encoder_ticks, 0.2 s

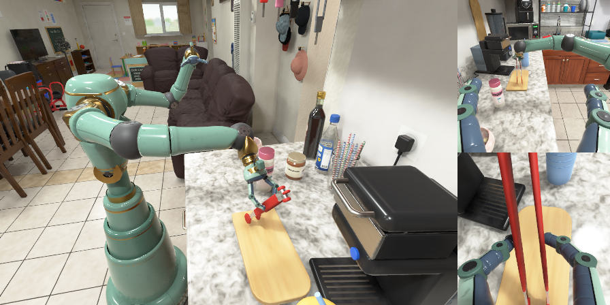R joints 105 56 -109 64 -129 80 4, 495 -501 169, 20 -72 -66, -98 -21 -8, 20, tips 0 -19 96, 0 12 97. L joints 63 31 -7 100 -62 82 -119, 382 97 387, 1 -100 -7, -100 -1 -8, 83, tips 0 50 96, 0 -49 97. Torso joints 422. Camera 344 -861 527, 15 85 -50, 98 -18 -2
3240,2686,813,2779,580,2954,2092,20,0,-19,96,0,12,97,2770,2402,1968,3187,1338,2984,697,83,0,50,96,0,-49,97,422

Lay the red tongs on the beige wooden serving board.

3181,2689,829,2682,610,2837,2063,6,0,-12,95,0,3,94,2771,2402,1968,3187,1338,2984,697,83,0,50,96,0,-49,97,422
